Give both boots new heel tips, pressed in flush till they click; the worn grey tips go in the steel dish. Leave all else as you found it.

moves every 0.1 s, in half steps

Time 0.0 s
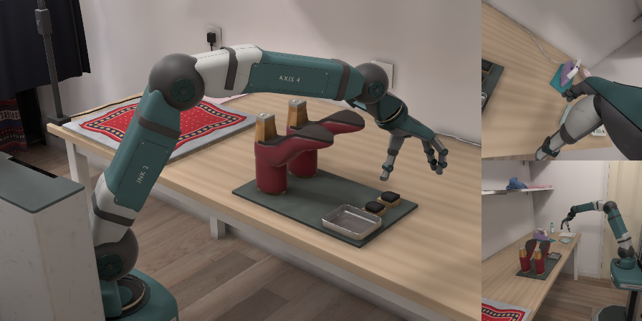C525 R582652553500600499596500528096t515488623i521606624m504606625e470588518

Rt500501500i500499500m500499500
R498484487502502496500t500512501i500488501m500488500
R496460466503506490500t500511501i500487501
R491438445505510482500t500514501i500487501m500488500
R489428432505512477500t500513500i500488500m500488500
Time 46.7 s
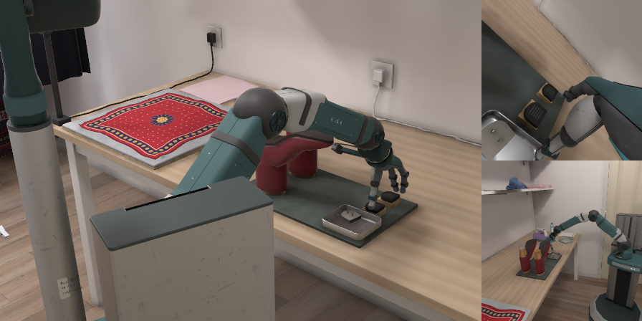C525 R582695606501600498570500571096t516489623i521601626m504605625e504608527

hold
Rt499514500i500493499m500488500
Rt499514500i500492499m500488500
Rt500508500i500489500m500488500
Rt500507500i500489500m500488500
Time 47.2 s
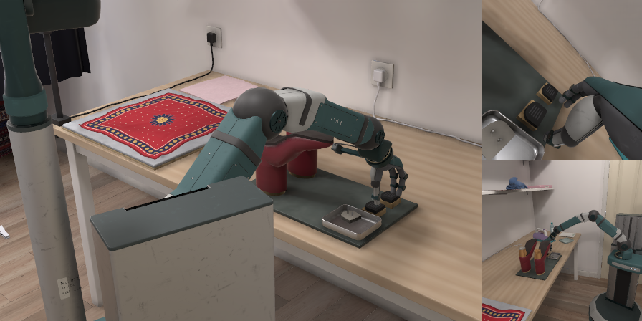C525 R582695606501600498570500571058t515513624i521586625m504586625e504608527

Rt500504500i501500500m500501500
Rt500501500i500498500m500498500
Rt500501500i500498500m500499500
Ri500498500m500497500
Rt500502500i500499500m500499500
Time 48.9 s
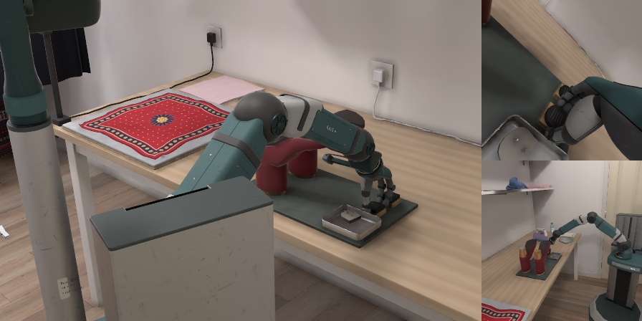C525 R577703611500600500570501572045t515517624i521578626m504578626e505611531

Rt500504500i500495500m500495500
Ri500495500m500495500
Rt500504500i500494500m500495500
Rt500499500i500499500m500499500
Rt500507499i500495499m500498499
Rt501516497i500490498m500495498
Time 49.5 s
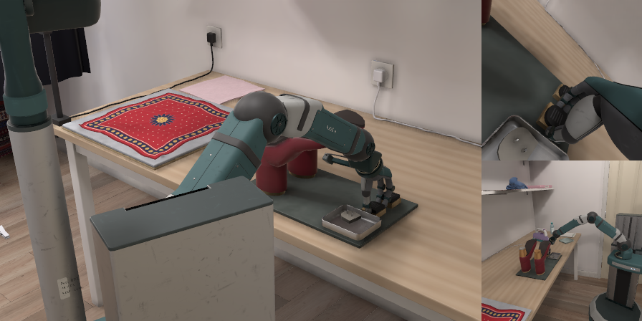C525 R577703611500600500570500572038t515519624i521572626m504573626e505611531

Rt502523494i500486496m500492497
R499498498t502521495
R500488500t502521495i499484496m500491498
R500476500
R504454495i499485496
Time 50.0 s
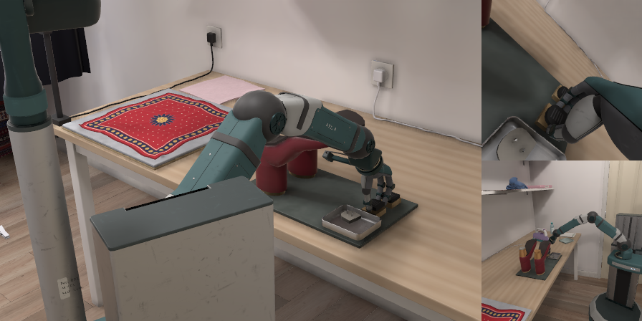C525 R577701610500600500570500572033t515522624i521570625m504571625e504610530

R509436489500502500500
R514420475503504498500
R513410459505506494500
R492408444512506486500
R468414437519504479500
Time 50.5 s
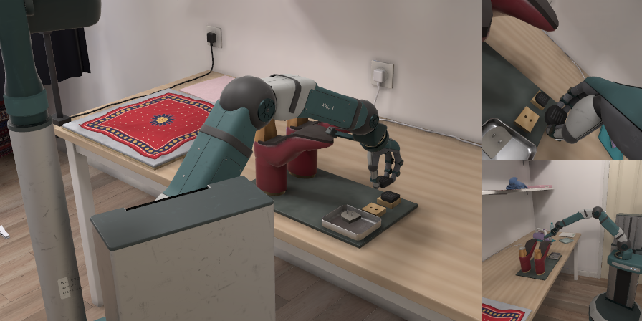C525 R578680602505600505572493569033t516522624i521570625m504570625e497598520

R451420434523504477500
R447424432523502477500
R446426430523502474500
R446426433523502474500
R446426433523502474500t501522494i500486497
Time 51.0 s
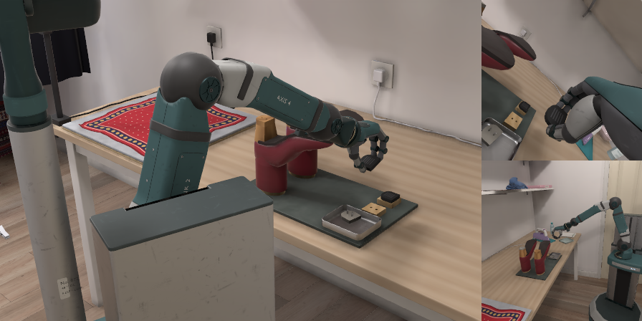C525 R565659585529592526568461562033t516522624i521570625m504570625e475582498

R447426435522502475500
R452434439520502476500
R459444448518502480500
R475464468511502488500
hold
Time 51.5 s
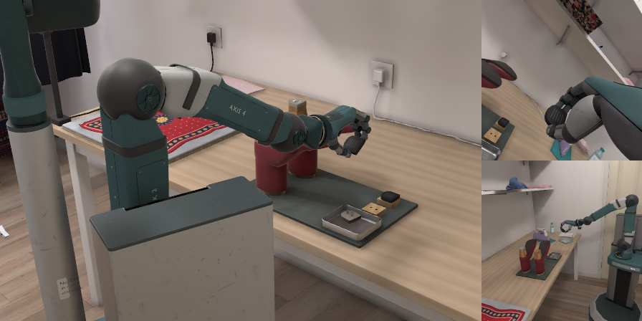C525 R554643571546579540560438552033t515522624i521570625m504571625e456579481

hold
hold
hold
B504500500
B513500500
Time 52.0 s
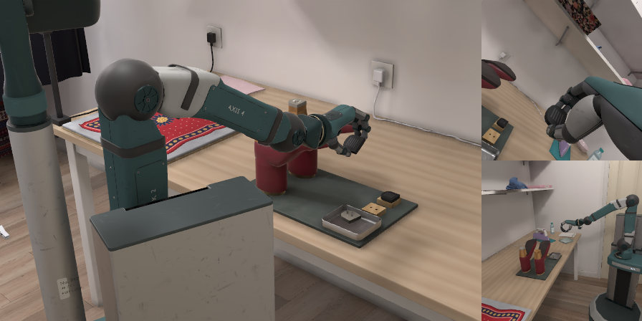C525 R555643572546579540560439552033t515522624i521570625m504571625e456579482

B525500500
B537500500
B546500500
B554500500
B560500501
